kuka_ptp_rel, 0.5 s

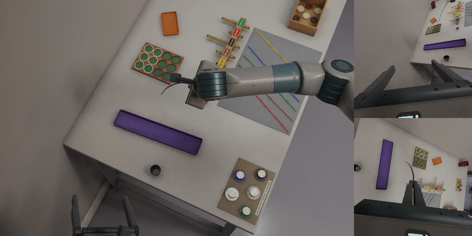R joints 64 27 -63 87 -142 97 26, 771 -223 267, 41 -23 -88, 29 -89 36, 4. L joints 27 -5 18 111 26 -92 115, 726 221 296, 74 -39 -55, -65 -64 -41, 128. Torso joints 878. Base. Camera 407 215 1406, 27 -26 -93, -75 -66 -3

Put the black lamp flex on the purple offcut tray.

R: PTP_REL {A1 2.12, A2 -13.29, A3 -3.07, A4 -18.01, A5 -2.85, A6 -6.52, A7 -0.46}
R: GRIP(0.0)
L: PTP_REL {A1 -0.02, A2 -0.01, A3 -0.01, A4 0.08, A5 -0.01, A6 -0.03, A7 0.02}
